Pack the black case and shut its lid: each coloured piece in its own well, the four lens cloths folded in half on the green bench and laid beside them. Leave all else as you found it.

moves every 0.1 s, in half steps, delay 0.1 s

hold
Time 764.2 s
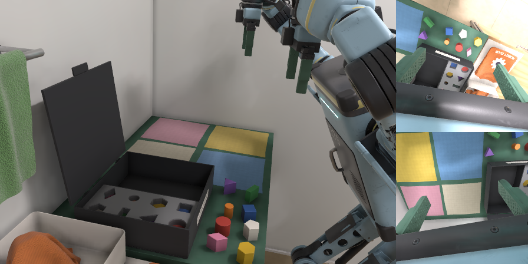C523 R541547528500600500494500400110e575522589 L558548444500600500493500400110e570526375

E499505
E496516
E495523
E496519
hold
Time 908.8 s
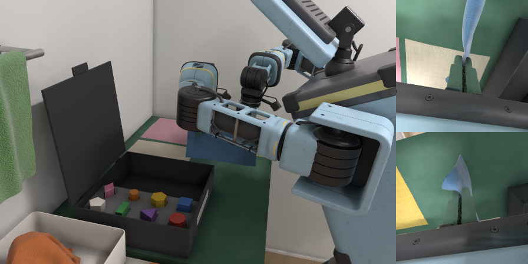C523 R548619522500600500478500403002e591555583 L506618531500600500478500403003e502568454

R476456483e481472480 L476456483
R472458480e478474477 L471458481
R469462477e473476473 L468462480
R466470477 L464470477
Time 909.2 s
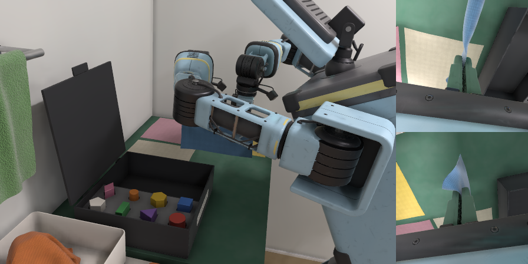C523 R542610518500600500478500403002e587549578 L501608527500600500477500403003e500564450

R463472474498498501500 L461472475497500499500
R459480471 L459480471
R456486470496500500500 L455488471496500502500e489488478
R456494470 L454494469e488488481
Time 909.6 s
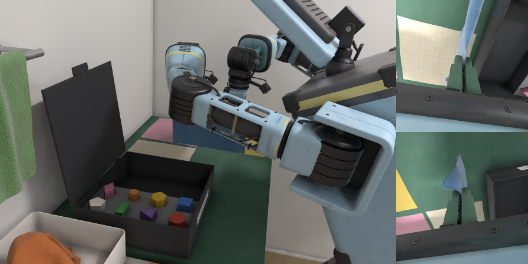C523 R534604512500600499478499402002e580548572 L493603521501600499477499403003e497561446

R455498471496500502500 L454496469496498502500
R454500469496500502500 L454498469
R455498468496500502500 L454500469496500502500
R455498468 L455500471
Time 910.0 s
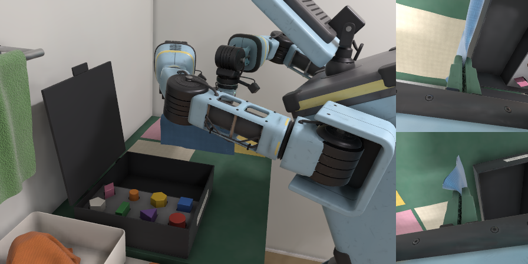C523 R524604505500600496478496403002e573549565 L483602514500600496478496402003e495561441

R455500471496500502500 L455500471496500502500
R455500471 L454500469
R456500470496500502500e471500459 L454500469496500502500
R457500468 L454498469496500502500
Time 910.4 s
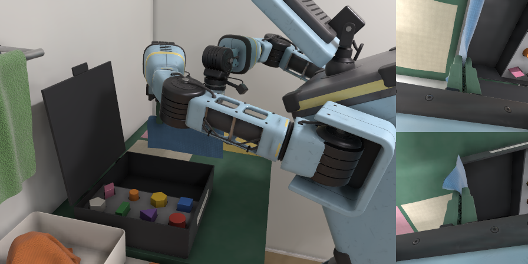C523 R514603499499600494478494403002e567550557 L473602508499600494478494403003e493561437

R458500465496500502500 L456498466496500502500
R461500461 L459500462496500502500e492490479
R464502460496500500500 L463502460496500500500
R469502455490500503500 L467500456490500503500
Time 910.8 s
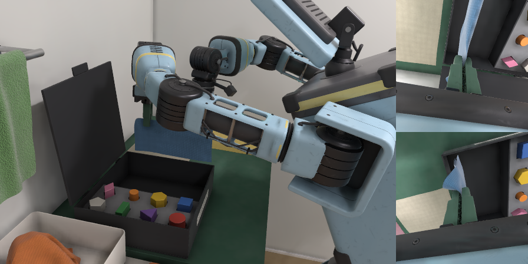C523 R505603491499600492478492403002e561551547 L464602500498600491478491403003e492560433

R473502449482500504500 L471502450484500503500
R476502447480500505500 L474500448480500505500
R480502445480500505500 L477500444480500505500e497488479
R485502443480500505500 L483502444481500507500e495478476
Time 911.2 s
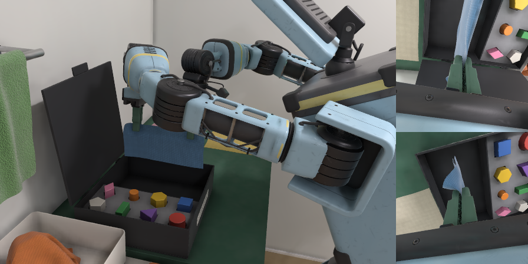C523 R500604480496598481478480404002e558555542 L459602489496598480478480405003e491559430

R487502442482500504500e495510494 L485502443483500506500e498474474
R489502445482500504500e492516484 L488502448484500503500e499474480
R490502453484500503500 L489502454486500503500e501474484
R493502463487500502500 L490500467488500504500e502480490
